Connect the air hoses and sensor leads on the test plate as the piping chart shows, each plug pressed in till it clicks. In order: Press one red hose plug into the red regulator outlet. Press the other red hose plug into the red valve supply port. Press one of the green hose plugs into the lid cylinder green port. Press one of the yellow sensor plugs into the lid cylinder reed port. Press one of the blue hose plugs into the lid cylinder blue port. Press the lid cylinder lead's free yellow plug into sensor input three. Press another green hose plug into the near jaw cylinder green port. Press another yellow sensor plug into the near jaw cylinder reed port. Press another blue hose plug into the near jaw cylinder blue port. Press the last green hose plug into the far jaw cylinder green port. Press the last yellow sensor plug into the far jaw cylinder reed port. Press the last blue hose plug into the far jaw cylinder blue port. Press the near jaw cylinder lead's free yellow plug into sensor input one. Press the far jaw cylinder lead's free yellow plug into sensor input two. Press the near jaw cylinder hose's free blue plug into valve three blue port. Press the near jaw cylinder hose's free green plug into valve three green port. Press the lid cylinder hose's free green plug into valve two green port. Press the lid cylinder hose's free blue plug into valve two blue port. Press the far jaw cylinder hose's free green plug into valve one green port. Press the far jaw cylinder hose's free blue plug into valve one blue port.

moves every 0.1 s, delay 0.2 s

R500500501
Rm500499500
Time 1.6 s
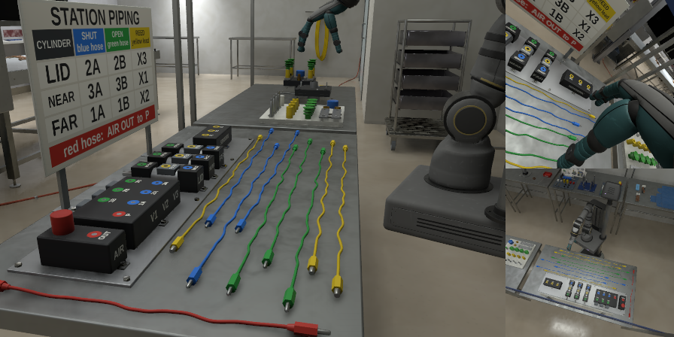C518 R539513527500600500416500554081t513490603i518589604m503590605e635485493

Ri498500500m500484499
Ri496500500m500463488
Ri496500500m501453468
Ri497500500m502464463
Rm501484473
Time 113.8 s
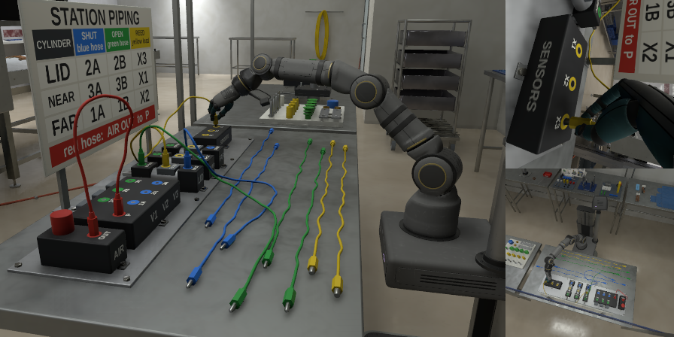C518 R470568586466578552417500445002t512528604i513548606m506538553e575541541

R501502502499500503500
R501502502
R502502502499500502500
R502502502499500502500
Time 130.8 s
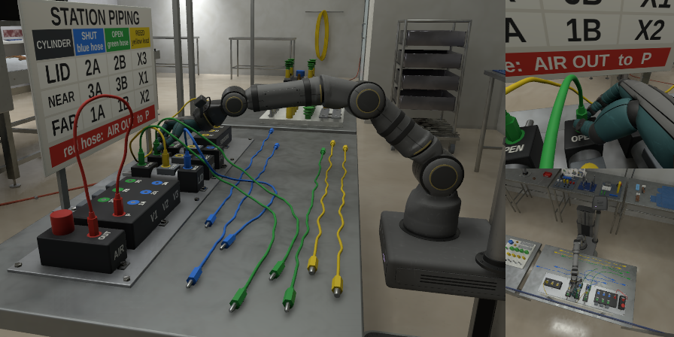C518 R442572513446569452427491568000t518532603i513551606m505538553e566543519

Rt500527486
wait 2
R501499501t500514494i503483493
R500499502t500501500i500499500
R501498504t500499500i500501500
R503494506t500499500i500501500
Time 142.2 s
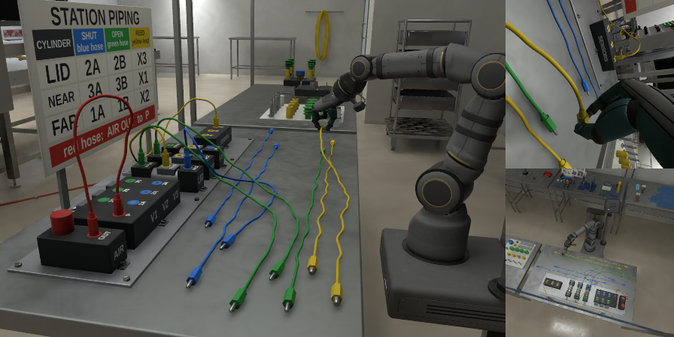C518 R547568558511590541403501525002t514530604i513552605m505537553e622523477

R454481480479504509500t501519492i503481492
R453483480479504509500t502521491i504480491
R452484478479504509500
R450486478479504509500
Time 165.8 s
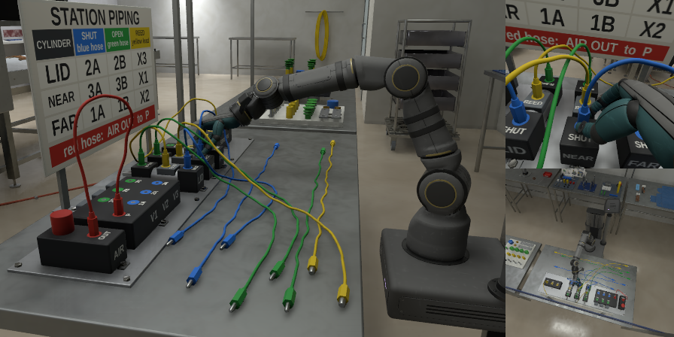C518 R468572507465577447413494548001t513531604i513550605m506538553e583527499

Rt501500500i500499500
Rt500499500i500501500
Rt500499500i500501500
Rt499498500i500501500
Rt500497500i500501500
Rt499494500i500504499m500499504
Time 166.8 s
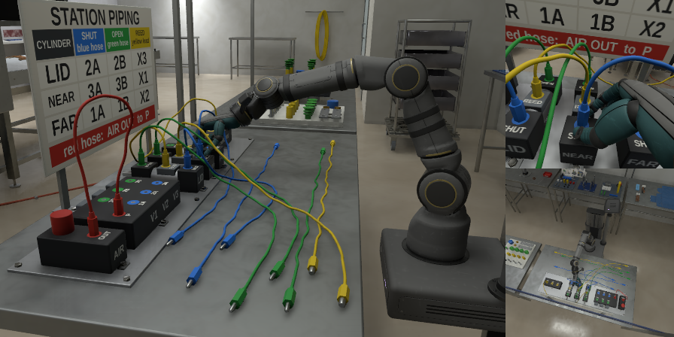C518 R468572507466578447413494548011t513524604i513557605m506537556e583527499

R498495501m499500504
R498493501m500500502
R498491501
R498493501
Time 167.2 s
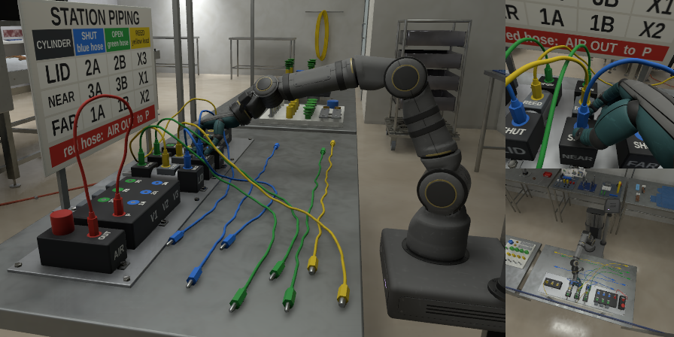C518 R468571507466577447413494548011t513523604i513557605m505536562e583527499

hold
hold
R500499501
hold
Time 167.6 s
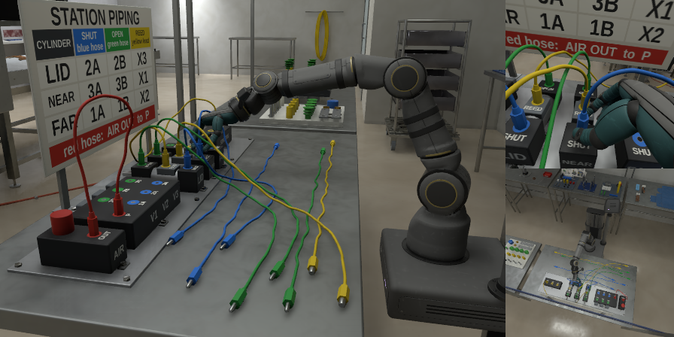C518 R467569507466578447413494548011t513523604i513556605m506536562e582527499

hold
R500498500t500504500i500496500
R499498500500499500500
Ri500496500
R499499501t500503500i500496500
Rt500503500i500496500
R500500501t500499500i501495500
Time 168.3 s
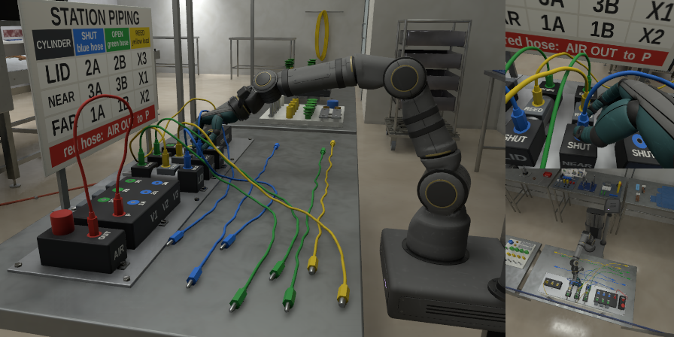C518 R467568507466578447412494548007t513526604i513553605m506536562e582527499

R500503500t499500500i500498500
R501507500t501512496i502489496m500500499
R501510500t503525490i504479490m500500497
R501510500t504531485i506472484
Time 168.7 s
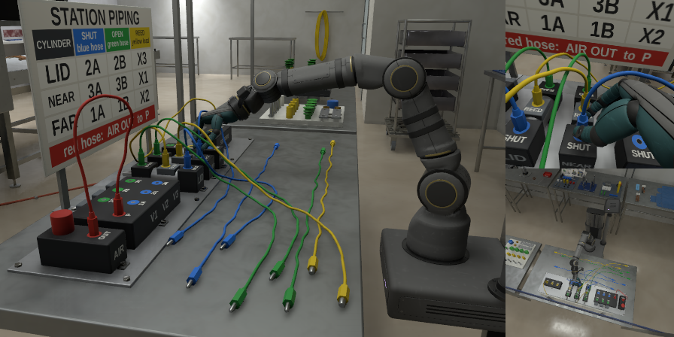C518 R467568507466578447412494547005t513526605i513550606m506536562e582527500

R500510499m500500497
Rt502529486m500500497
R500509498
Rt501528486i506472484m500500497
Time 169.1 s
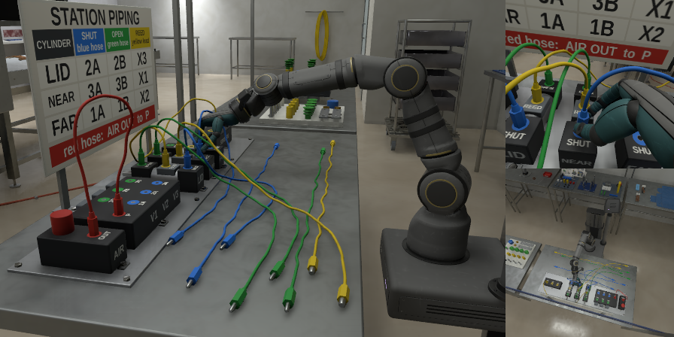C518 R468570507465577447412493548001t515529604i513548605m506537559e582527500

R500509499
hold
Rm500500498
hold
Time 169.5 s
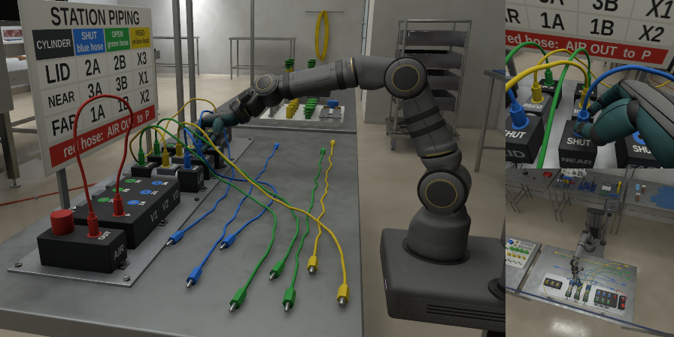C518 R468570507465577447412493548001t516529603i513549605m506537555e582527500

hold
R499508498t499529485i506470482m500501499
hold
R499509497
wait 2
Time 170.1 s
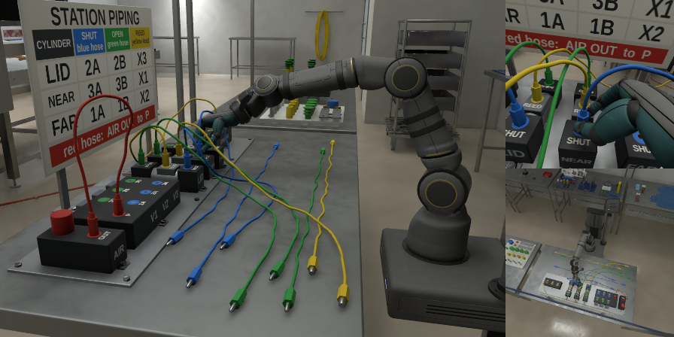C518 R468570507465577447412493548001t516530603i514549605m506538553e582527500

hold
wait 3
R498510497t499529485i506469481
hold
Rt502530484
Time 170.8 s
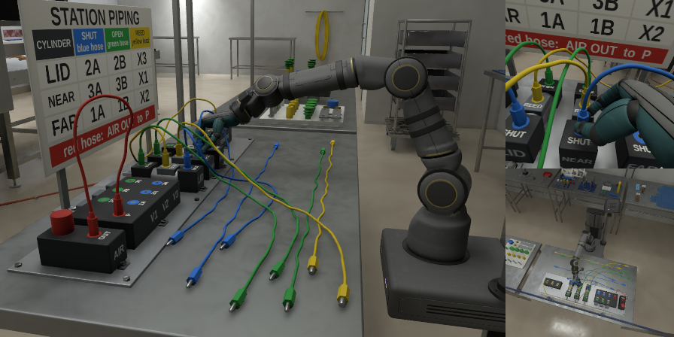C518 R468570507465577447412493548001t516530603i514549605m506538553e582527500

R499507498
hold
R499507498500500499500
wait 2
R499503499
R500499500
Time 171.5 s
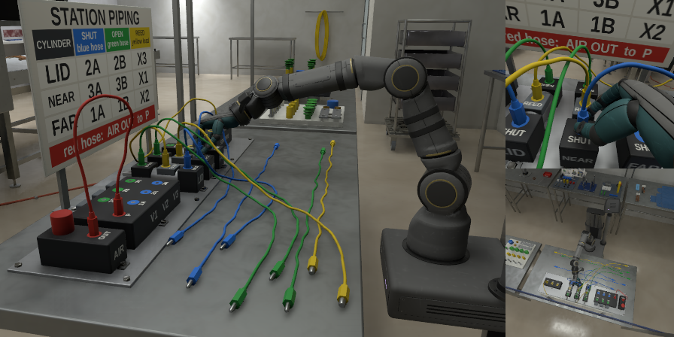C518 R468571507465577447413493548001t515530603i514549605m506538553e582527500

R500497501
R500496501
hold
hold
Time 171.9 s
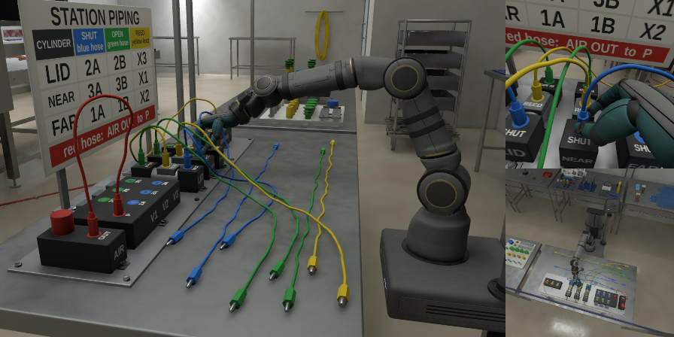C518 R468571507466578447412494548001t515530604i514549605m506538553e582527500

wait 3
R501496501
hold
hold
R501496501
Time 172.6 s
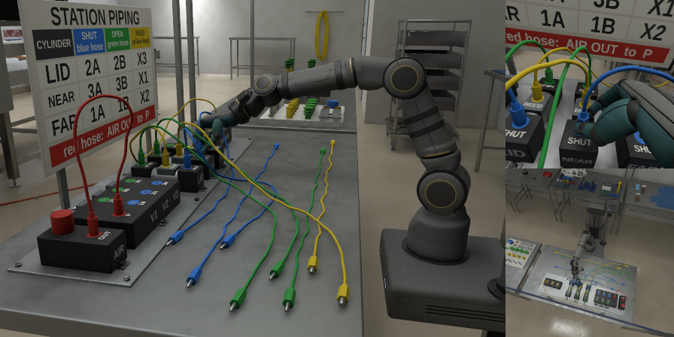C518 R468571507466578447412494548001t514529604i513549605m506538553e582527499

Ri506470482
hold
Rt504524489i505476488
R501497502t501509497i501491497
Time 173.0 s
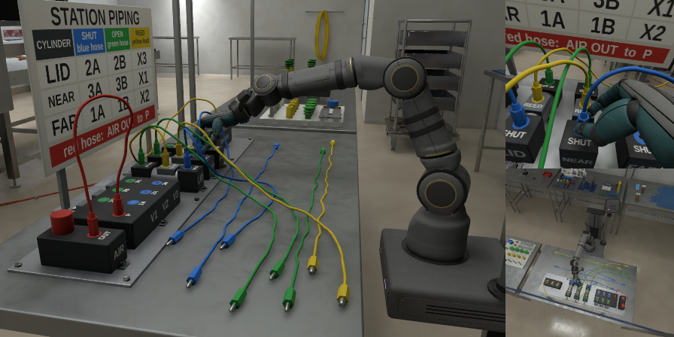C518 R468570507466578447412494548001t513529604i513549605m506538553e582527499

R502495504t500499500i500501500
R504488508t500499500
R507479512t500499500i500501500
R509467515t500498500i500502500
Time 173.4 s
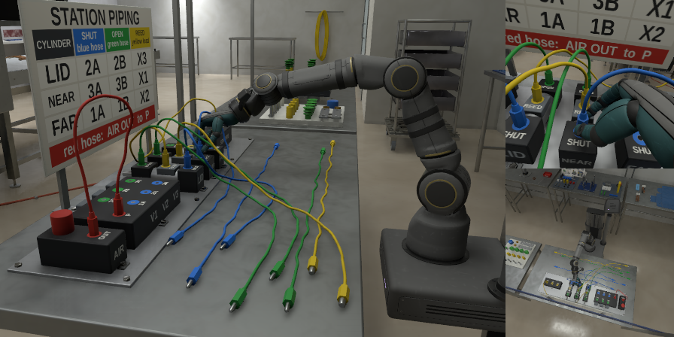C518 R468569507466578447412494548004t513527604i513550606m506538553e582527499

R512457517501499499500t500496500i500505500m500500501
R520455521506499497500t500496500m500501503
R528462524511498495500i500504500m500499506
R535478525516497493500i499503500m500499503
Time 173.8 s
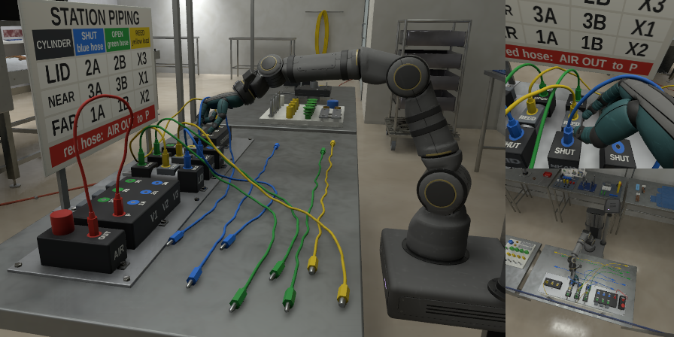C518 R470560512466578447412494548007t513526604i513553605m506538553e584526499

R537491524518497492500m500498504
R538501522520497490500m499499503
R538504522520497490500t500499501m499500504
R538506522521496490500m500500502
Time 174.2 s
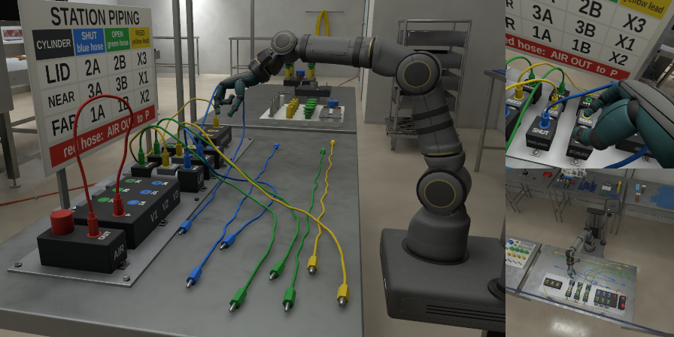C518 R483551521474589462410492543011t513523604i513557605m506536559e589524498

R538507521520496490500i500499500m500500502
R538507521521496490500
R538507521521497490500
R538508522521497490500m500501500
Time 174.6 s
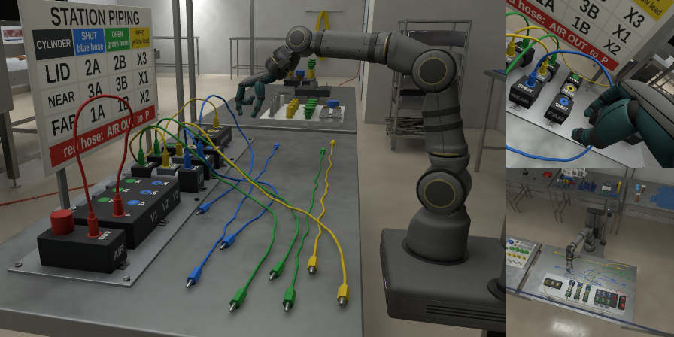C518 R495552529484597483408492538012t513522605i512557605m505536562e596522494

R539508522520497490500
R540509522520497490500
R541509522520496490500
R542510523521496490500
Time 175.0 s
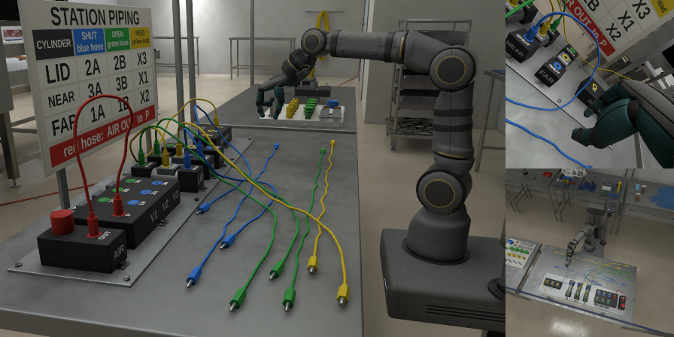C518 R511556538497599510405494532012t513522605i512557606m505537562e604521489

R542510524521497490500e521502480
R544511525521497490500
R544512525520497490500
R546513526520497490500
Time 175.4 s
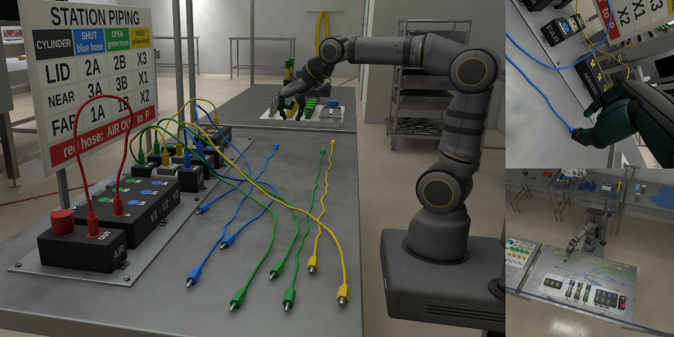C518 R526559547507593535404497527012t513522605i513557605m505537562e613521483

R545514526520497490500
R541521523519497491500
R535529520516498492500
R523533513510499495500
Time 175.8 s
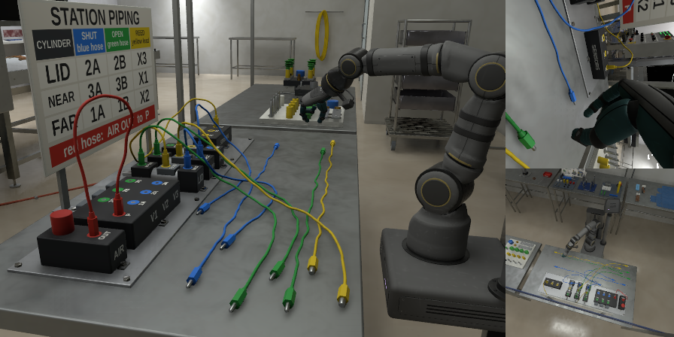C518 R541563556514582555403501523012t513522605i513557605m505537562e620523476

R512530507505499497500
R503520502
hold
hold
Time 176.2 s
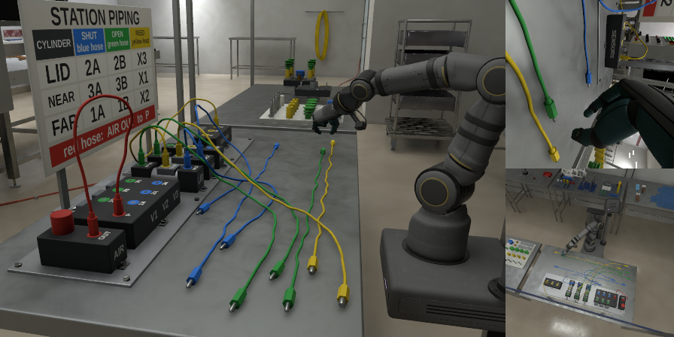C518 R551574562518572567402505521012t513522605i513557605m505537562e623524472

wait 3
R499501501
R498502501
hold
hold
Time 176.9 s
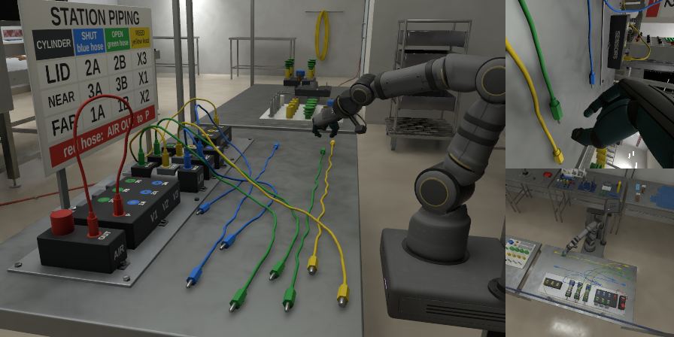C518 R551575562518572567402505521012t513522605i513557605m505537562e622524472

hold
R498511498
R496521496
R495528497500499500500
R496526500
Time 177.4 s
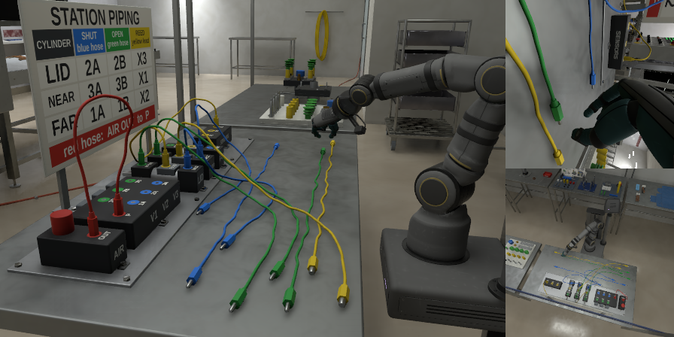C518 R550576562518572567402505521012t513522605i513557605m505537562e621524472

R498521503
R500516503
R500509503
hold
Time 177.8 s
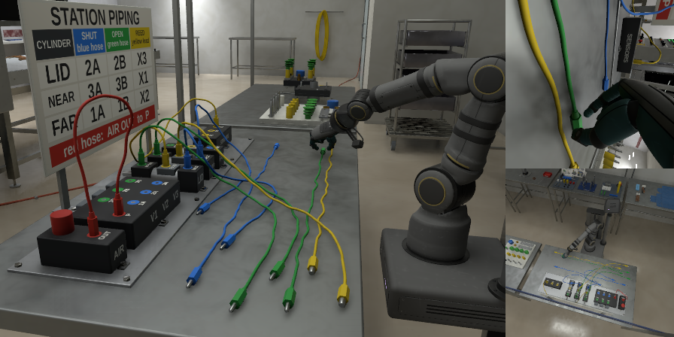C518 R549584561518572567402505520012t513522605i513557605m505537562e618523473

hold
hold
Rt500506500i501495500
hold
Rt500506500i501495500
